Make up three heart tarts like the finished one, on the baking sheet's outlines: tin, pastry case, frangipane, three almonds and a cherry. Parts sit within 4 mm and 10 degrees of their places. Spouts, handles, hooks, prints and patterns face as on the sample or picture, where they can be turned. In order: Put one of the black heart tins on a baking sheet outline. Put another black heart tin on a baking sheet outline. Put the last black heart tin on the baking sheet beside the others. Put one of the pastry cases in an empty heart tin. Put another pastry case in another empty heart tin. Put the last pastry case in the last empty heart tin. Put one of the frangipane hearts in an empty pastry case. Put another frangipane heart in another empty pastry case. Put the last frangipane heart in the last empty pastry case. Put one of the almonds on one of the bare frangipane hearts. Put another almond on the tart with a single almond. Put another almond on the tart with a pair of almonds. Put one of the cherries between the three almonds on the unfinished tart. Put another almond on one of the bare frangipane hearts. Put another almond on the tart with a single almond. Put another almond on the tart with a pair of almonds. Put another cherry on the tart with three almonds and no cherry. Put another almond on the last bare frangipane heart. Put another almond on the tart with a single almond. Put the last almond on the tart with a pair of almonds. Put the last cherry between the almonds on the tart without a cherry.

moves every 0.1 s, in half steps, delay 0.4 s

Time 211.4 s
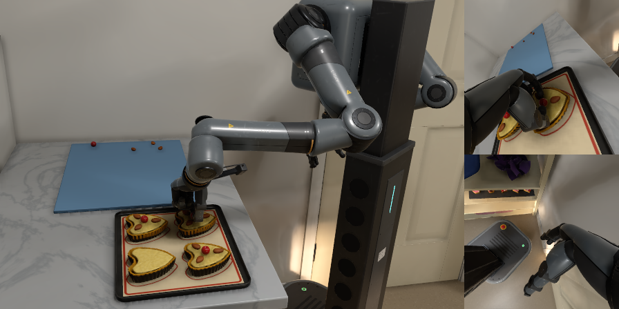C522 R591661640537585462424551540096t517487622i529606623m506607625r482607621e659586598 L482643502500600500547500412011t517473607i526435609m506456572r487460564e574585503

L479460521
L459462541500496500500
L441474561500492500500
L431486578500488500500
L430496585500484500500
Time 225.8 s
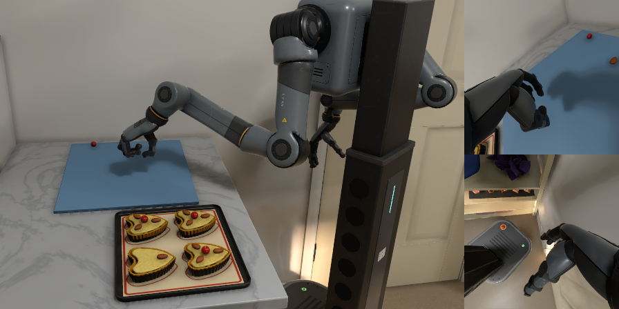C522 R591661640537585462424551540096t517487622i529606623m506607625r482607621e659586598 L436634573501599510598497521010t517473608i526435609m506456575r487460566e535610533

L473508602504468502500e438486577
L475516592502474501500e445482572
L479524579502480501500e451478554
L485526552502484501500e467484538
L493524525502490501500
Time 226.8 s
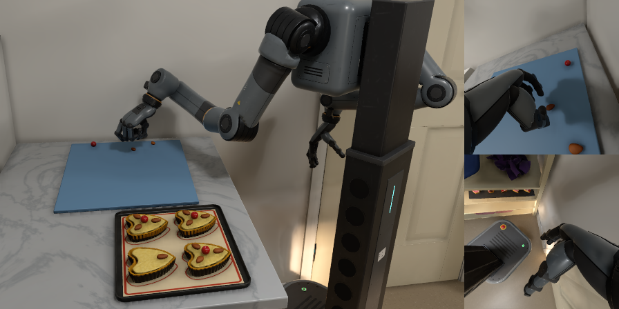C522 R591661640537585462424551540096t517487622i529606623m506607625r482607621e660586598 L424641616494599512575496566010t517473608i526435609m506456575r487460566e509606563

hold
L500508500
L500518500
L501528498
L501532498
L500528500
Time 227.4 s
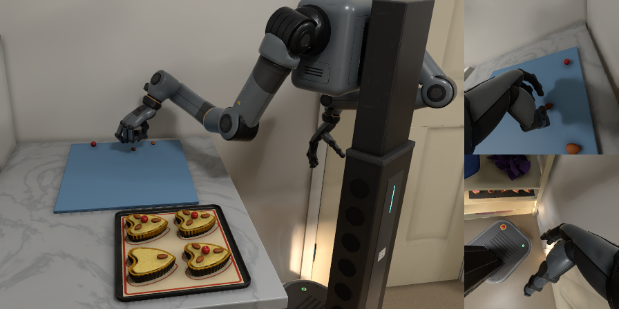C522 R591661640537585462424551540096t517487622i529606623m506607625r482607621e660586598 L424641616494599513575496566010t517473608i526435609m506456575r487460566e509606563

L500518500
hold
hold
hold
Lt500495500i499505500
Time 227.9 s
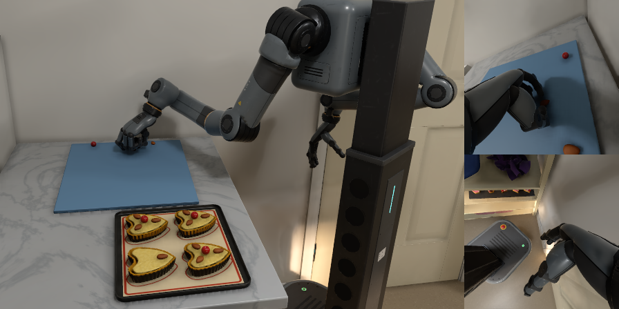C522 R591661640537585462424551540096t517487622i529606623m506607625r482607621e660586598 L424648616494599512575496566010t517473608i526435609m506456575r487460566e510606563

hold
hold
L500500500i499505500
hold
Lt500499500i499505500
Lt500501500i500501500
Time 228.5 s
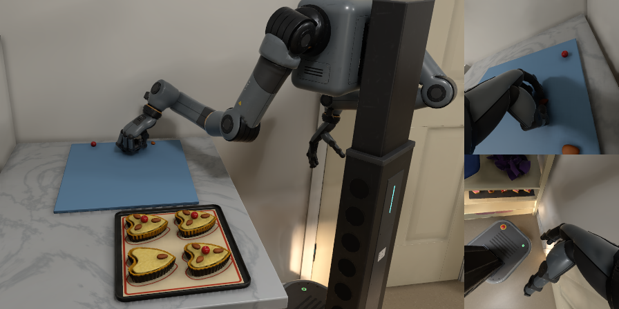C522 R591661640537585462424551540096t517487622i529606623m506607625r482607621e660586598 L424649616494599513575496566005t517469608i525438609m506456575r487460566e510606563

Lt501499499i500502499m500500499r500500499
Lt501497498i500502498m500500497r500500497
hold
Lt501496499i500504499m500500497r500500497
Lm500500497r500500497
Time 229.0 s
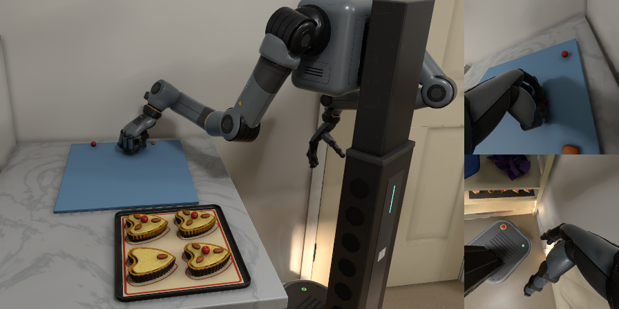C522 R591661640537585462424551540096t517487622i529606623m506607625r482607621e660586598 L424649616494599513575496566002t517468608i525443609m506456575r487460566e510606563

Lt500496499m500500497
Li500504498m500500497r500500497
Lm500500497
L500496500
L500486500m500500498r500499499
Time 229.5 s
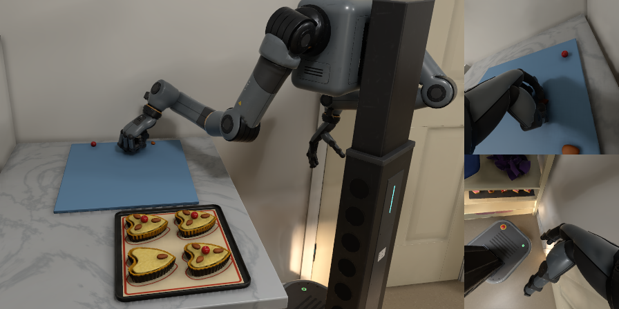C522 R591661640537585462424551540096t517487622i529606623m506607625r482607621e660586598 L424649616494599513575496566000t517467607i525444609m506456570r487460562e510606563

L500468496
L501448489
L506442468500498500500m500499499r500499499
L514450436
L520466410498498499500e523512436
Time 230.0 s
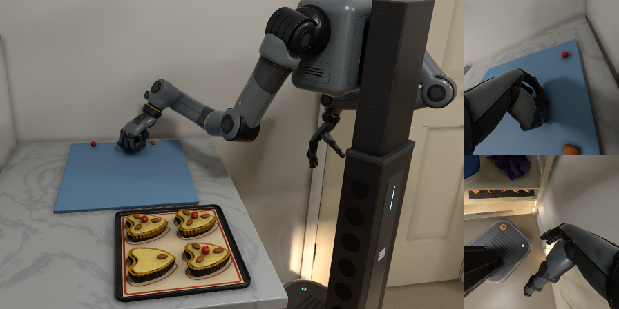C522 R591661640537585462424551540096t517487622i529606623m506607625r482607621e660586598 L424647616494599513575496566000t517467607i525444609m506456566r487459559e510606563

L520482399498496499500
L521492397498494499500
L523498398498494499500
L522500400496494498500
L523500398496492498500e538500441
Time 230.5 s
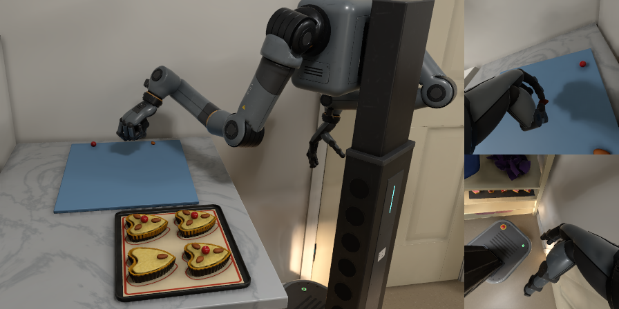C522 R591661640537585461424551540096t517487622i529606623m506607625r482607621e659586598 L427635601494599512574496567001t517467607i525444609m506455565r487458558e515608550

L524500396496490498500e540496441
L523500398496490498500e542494447
L521500397497490497500e540492452
L521500397497488497500e541490455
L523500398496488498500
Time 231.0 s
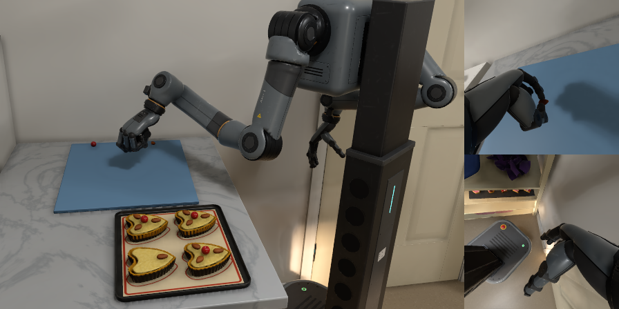C522 R591661640537585461424551540096t517487622i529606623m506607625r482607621e659586598 L433634576494599510570497571001t517467607i525444609m506455565r487458558e525609537

L523498398496490498500
L523500398496490498500
L523500398495488497500
L523500398495488497500e535482463
L521498397496490498500e535478463
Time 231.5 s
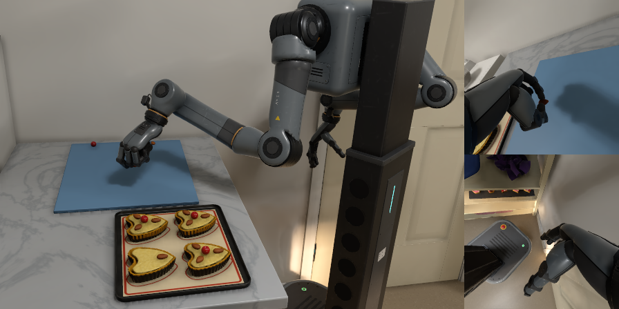C522 R591661640537585461424551540096t517487622i529606623m506607625r482607621e659586598 L439634548495600507563497578001t517467607i525444609m506455565r487458558e536607524

L521498397497490497500e533480471
L523500398497488497500e531482475
L523500398496488498500e529482476
L523498398496490498500e526480477
L523500398496492498500e524480476
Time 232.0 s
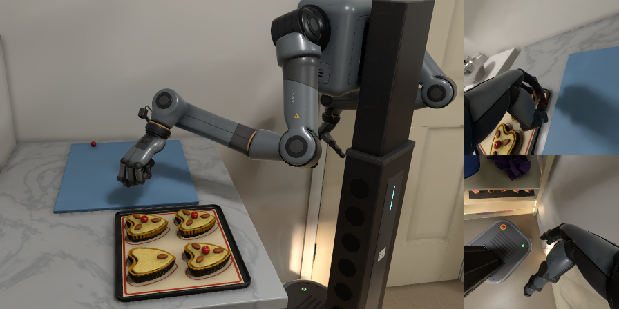C522 R591661640537585461424551540096t517487622i529606623m506607625r482607621e659586598 L445634520497600504555499583001t517467607i525444609m506455565r487458558e547602515

L524500396498492499500e522480477
L523502398498494499500i500505497e518480480
L522502400498494499500e516478481
L521508406e511480481
L517512420498496499500
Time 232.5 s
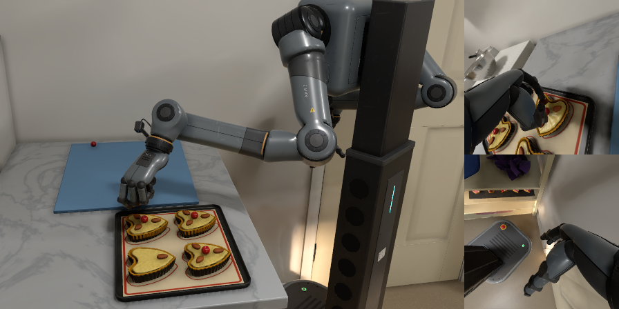C522 R591661640537585461424551540096t517487622i529606623m506607625r482607621e659586598 L451634493499600501547499588001t517467607i525444609m506455565r487458558e554597508

L512514441
L507514466
L504512486
L502506496
L500502500t502497500
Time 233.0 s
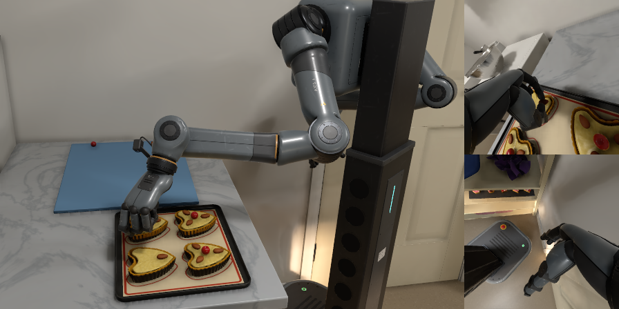C522 R591661640537585462424551540096t517487622i529606623m506607625r482607621e659586598 L457636467500600501543499591001t516467607i525444609m506455565r487458558e558592503

hold
hold
L500500500500498500500
hold
hold
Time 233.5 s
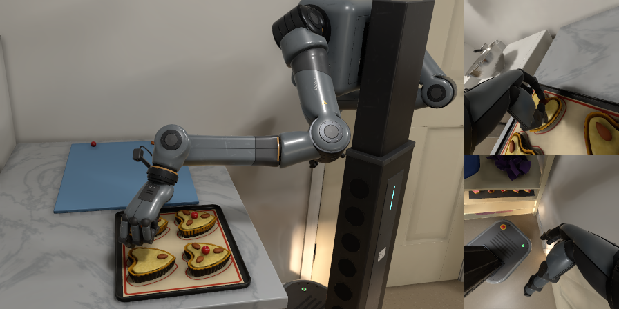C522 R591661640537585462424551540096t517487622i529606623m506607625r482607621e659586598 L458639462500600500542500591001t517467608i525444609m506455565r487458558e558592503

L501506503
L501516503500498500500
L500522500
L500522500
L500518500
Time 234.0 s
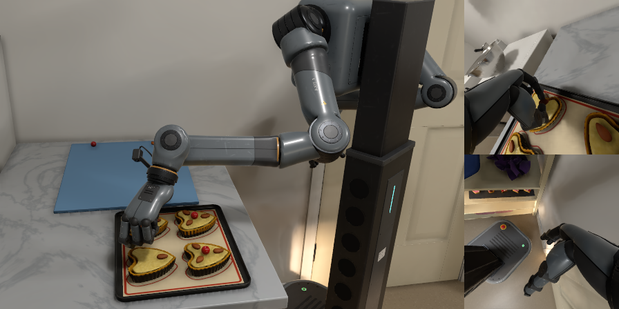C522 R591661640537585462424551540096t517487622i529606623m506607625r482607621e659586598 L458639462500600500541500591001t517468608i525444609m506455565r487458558e558592503

L500514500
hold
hold
hold
Lt500498499i500502498
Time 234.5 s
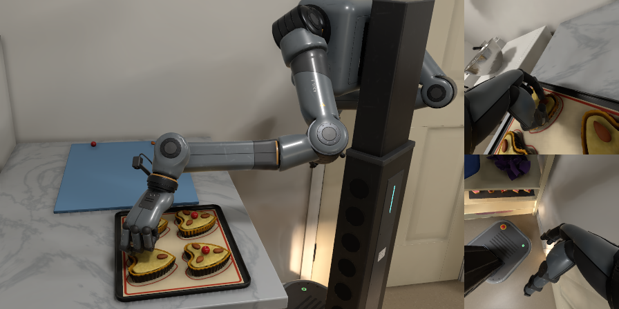C522 R591661640537585462424551540096t517487622i529606623m506607625r482607621e659586598 L458644462500600500541500591001t517468608i525444609m506455565r487458558e557593504

Lt499500500i500501500
Lt500501500i500499500
Lt500502500i500498500
Lt501503500i500497500
Lt500503500i500497500
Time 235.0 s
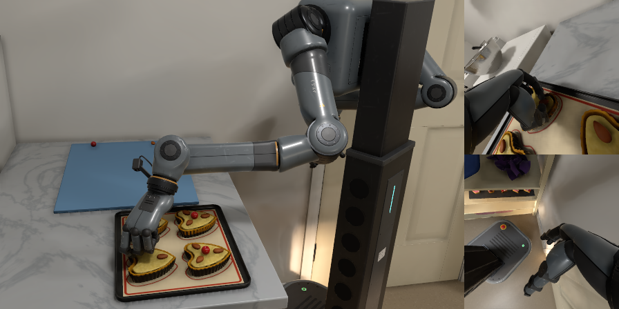C522 R591661640537585462424551540096t517487622i529606623m506607625r482607621e659586598 L458645462500600500541500591001t517468608i525444609m506455565r487458558e557594504

Lt500501500i500495500m500501504r500501503
Lt500499500m500500506r500501505
Li500498500m500500506r500501505
Lt500499499m500500505r500501505
Lm500501504r500501504
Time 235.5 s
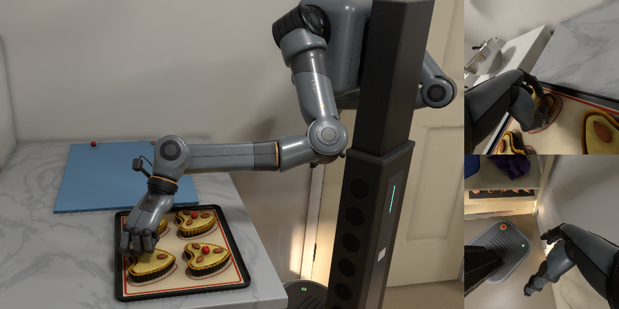C522 R591661640537585462424551540096t517487622i529606623m506607625r482607621e659586598 L458644462500600500541500591006t517471608i525441609m506455565r487458558e557594504

hold
hold
L500488500t500503500i500496500
L501476503
L498464514500504500500
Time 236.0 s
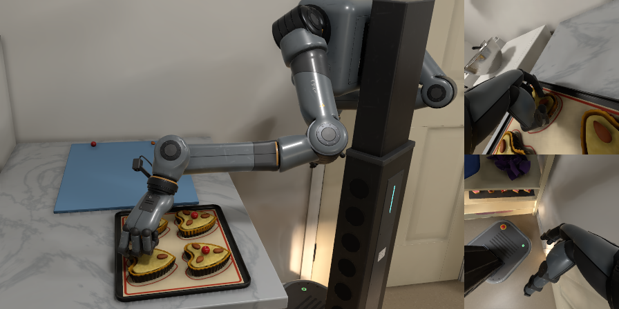C522 R591661640537585462424551540096t517487622i529606623m506607625r482607621e659586598 L458644462500600500541500591006t517470608i525438609m506456573r487460565e557594504

L496458529500510500500e511488490
L494466546500520500500
L494478557500530500500
L493488563500536500500
L494494566501538498500
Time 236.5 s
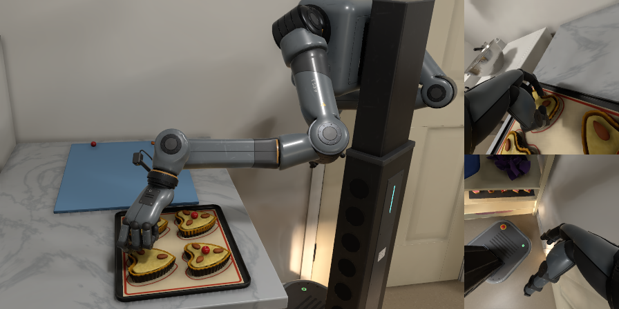C522 R591661640537585462424551540096t517487622i529606623m506607625r482607621e659586598 L458639464500600500543500590010t517473607i526434609m506457574r487460566e559592503

L492498565503540499500
L492500565502540501500
L492500565502540501500e514482489
L493500563500538500500e509480484
L492500565500538500500
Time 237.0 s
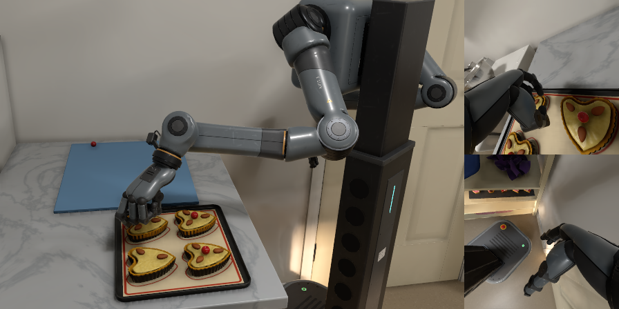C522 R591661640537585462424551540096t517487622i529606623m506607625r482607621e659586598 L456634478500600500565500576011t517473607i526434609m506457574r487460566e563590502

L492500565502540501500
L492500565502540501500
L492500565500540500500
L492500565501538498500
L492500565503538499500
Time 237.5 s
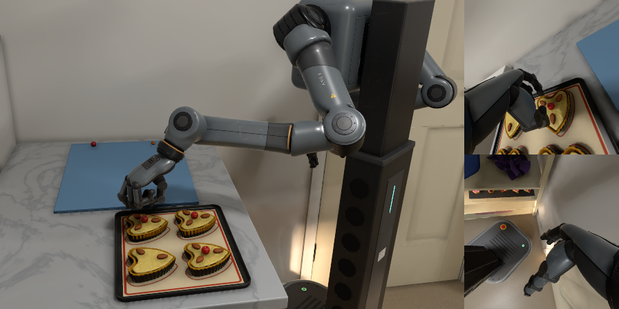C522 R591661640537585462424551540096t517487622i529606623m506607625r482607621e659586598 L454634498500600499590500544011t517473607i526434609m506457574r487460566e566585499

L493500563502540501500
L492500565502540501500
L492498565500538500500
L492500565500538500500
L492500565502540501500
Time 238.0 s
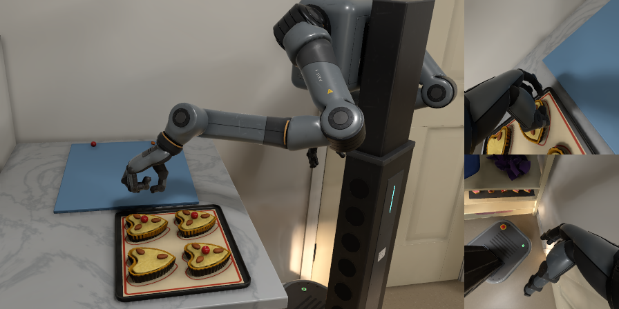C522 R591661640537585462424551540096t517487622i529606623m506607625r482607621e659586598 L452634513500600500599500513011t517473607i526434609m506457574r487460566e564581495

L492500565503540499500
L492498565501538498500
L492500565500538500500e445478481
L492500565502540501500e444476483
L492500565502540501500
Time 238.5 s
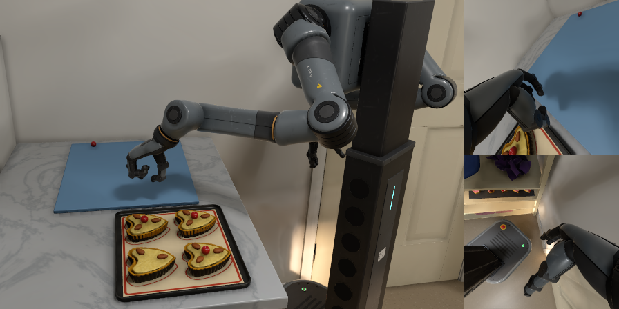C522 R591661640537585462424551540096t517487622i529606623m506607625r482607621e659586598 L450634531500600500597500476011t517473607i526434609m506457574r487460566e556577490

L491498562502538501500
L492500565501538498500
L492500565501540498500
L492500565500540500500
L492498565502538501500
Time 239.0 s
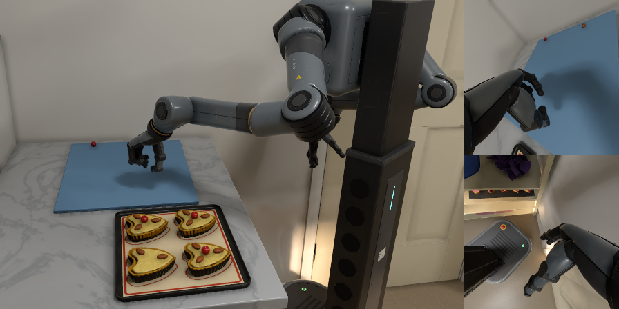C522 R591661640537585462424551540096t517487622i529606623m506607625r482607621e659586598 L448634550500600500579500439011t517473607i526434609m506457574r487460566e538571485

L492498565502538501500
L492498565500540500500
L492500565500540500500
L491500566503538499500
L492500565503538499500
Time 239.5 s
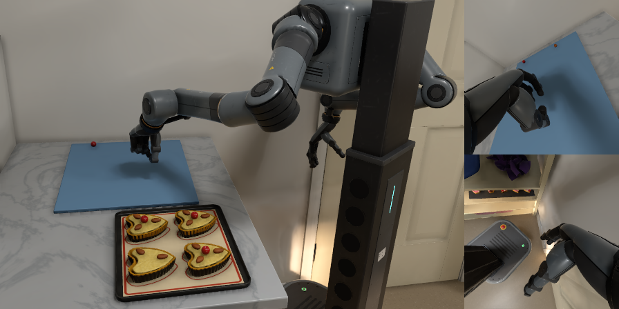C522 R591661640537585462424551540096t517487622i529606623m506607625r482607621e659586598 L445634568500600500552500415011t517473607i526434609m506457574r487460566e519567487

L494498566500540500500
L494498566500540500500
L492498565500538500500
L492500565503538499500
L493500567503540499500
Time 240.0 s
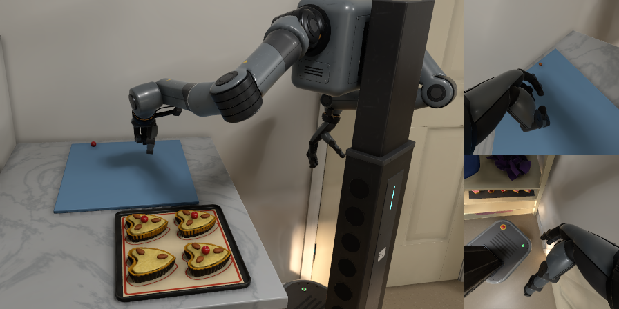C522 R591661640537585462424551540096t517487622i529606623m506607625r482607621e659585598 L444634584500600500522500402011t517473607i526434609m506457574r487460566e504566494

L494500566500540500500
L494500566500538500500
L494500566500538500500
L492502565502540501500
L492502560502536501500
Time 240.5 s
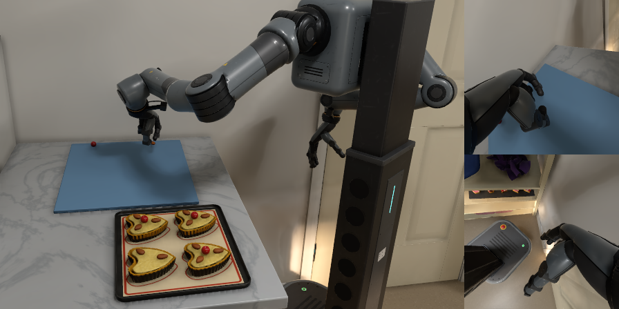C522 R591661640537585462424551540096t517487622i529606623m506607625r482607621e660585598 L441634603500600500481500402011t517473607i526434609m506457574r487460566e488573513

L496502538500522500500
L500500513
hold
hold
hold
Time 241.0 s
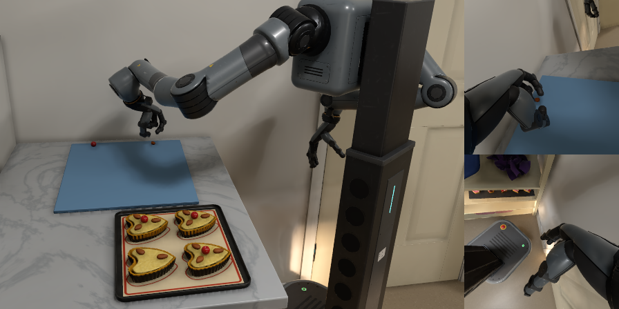C522 R591661640537585462424551540096t517487622i529606623m506607625r482607621e660585598 L439635618500600500450500413011t517473607i526434609m506457574r487460566e480577531

hold
hold
L498500499
hold
hold
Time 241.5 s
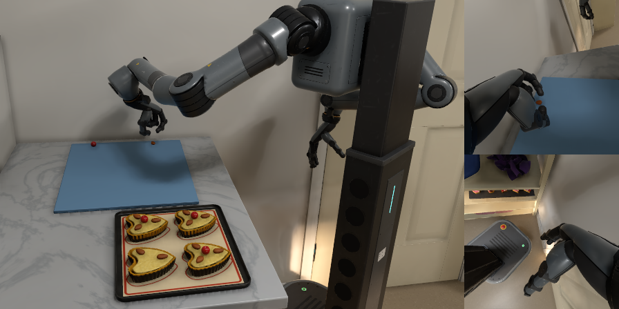C522 R591661640537585462424551540096t517487622i529606623m506607625r482607621e659586598 L439635620500600500448500415011t517473607i526434609m506457574r487460566e479577533

hold
L496506527500516500500
L493512554500532500500
L492518565500538500500
L495524559500534500500
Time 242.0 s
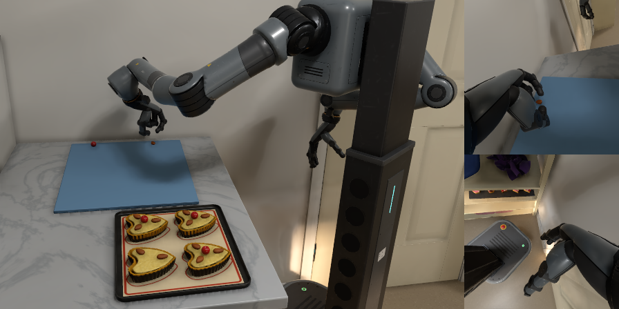C522 R591661640537585462424551540096t517487622i529606623m506607625r482607621e659586598 L439635620500600500448500415011t517473607i526434609m506457574r487460566e479577533

L498524539499524502500
L500522515499514502500
L499512502502506501500
L500504500502502501500
hold
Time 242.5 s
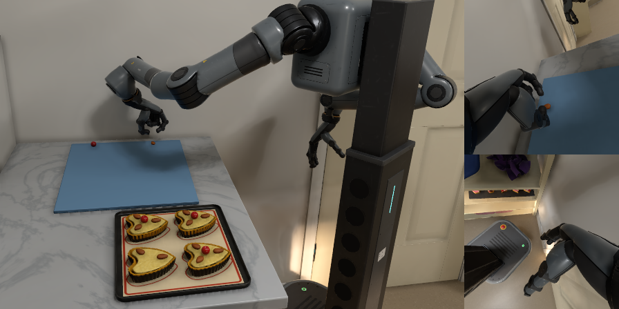C522 R591662640537585461424551540096t517487622i529606623m506607625r482607621e659585598 L438639633501600500427501432011t517473607i526434609m506457574r487460566e475577556

hold
hold
hold
hold
hold
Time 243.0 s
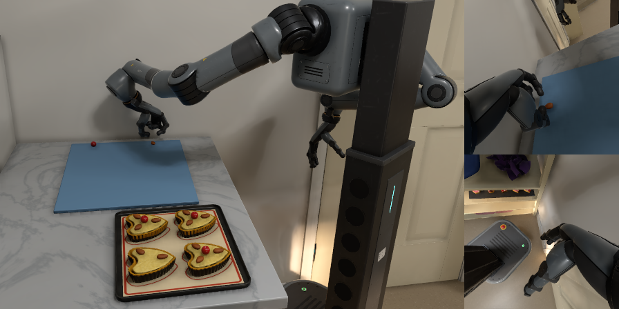C522 R591661640537585462424551540096t517487622i529606623m506607625r482607621e659586598 L438642634500600500424500435011t517473607i526434609m506457574r487460566e476577558

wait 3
L503508499
L503516499
L502526501
L500532500
L502528501
L502516501
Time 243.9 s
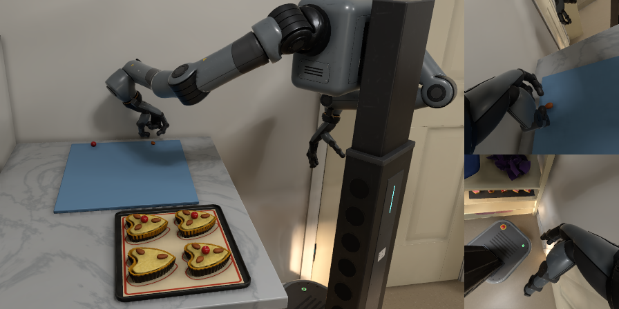C522 R591661640537585462424551540096t517487622i529606623m506607625r482607621e659586598 L438643634500600500424500435011t517473607i526434609m506457574r487460566e476577558

L500506500
hold
hold
Lt500497500i500503500
Lt500495500i500505500
